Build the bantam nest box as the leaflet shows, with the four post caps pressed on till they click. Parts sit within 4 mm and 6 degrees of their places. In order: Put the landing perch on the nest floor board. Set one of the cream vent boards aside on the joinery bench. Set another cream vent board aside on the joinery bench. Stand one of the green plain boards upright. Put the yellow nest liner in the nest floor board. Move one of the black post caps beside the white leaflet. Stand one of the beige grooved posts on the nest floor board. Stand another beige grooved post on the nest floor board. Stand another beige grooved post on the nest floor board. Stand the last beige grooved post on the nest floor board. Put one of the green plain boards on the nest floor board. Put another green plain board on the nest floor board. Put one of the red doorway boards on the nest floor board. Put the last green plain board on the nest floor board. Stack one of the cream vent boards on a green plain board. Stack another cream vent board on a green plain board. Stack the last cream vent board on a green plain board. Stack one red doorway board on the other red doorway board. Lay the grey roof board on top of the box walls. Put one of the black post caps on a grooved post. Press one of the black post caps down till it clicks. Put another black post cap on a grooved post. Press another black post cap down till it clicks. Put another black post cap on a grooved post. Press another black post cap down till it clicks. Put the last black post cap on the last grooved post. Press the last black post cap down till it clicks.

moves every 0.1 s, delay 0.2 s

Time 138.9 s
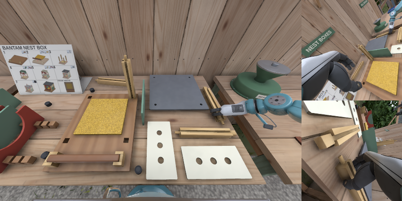C547 R597616333501587550400500501033t515522625i524569625m507569626e637546248 L404529300514597520445525420050t515486624i524421625m507420625e369532218 E500548

Rt504539483i498480493m499481490
Rt505540482i498479492m499479490
Rt505541482i497476492m498478491
hold
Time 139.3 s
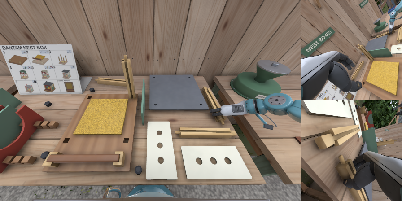C547 R597616333501587550400500501029t515525624i524569625m507568625e637546248 L404529300514597520445525420050t515486624i524421625m507420625e369532218 E500548

R500499500t505539483i497477493m498479491
R500494500t504536486i498480494m500482492
R500489500t503530489i499483495m500485494
R500484500t502526492i499486496m500487495
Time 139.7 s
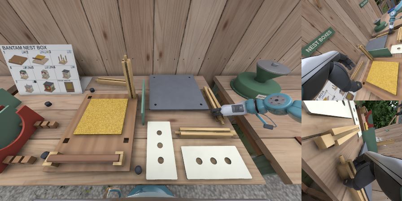C547 R597616333501587550400500501029t515524624i523569625m506567625e637546248 L404529300514597520445525420050t515486624i524421625m507420625e369532218 E500548

R500481500t502522493i499488497m500489495
R500481500501500500500t502520494i499489497m500490496
R500484500t502518496i499490498m499491497
R500491500t502522494i499488497m499489496
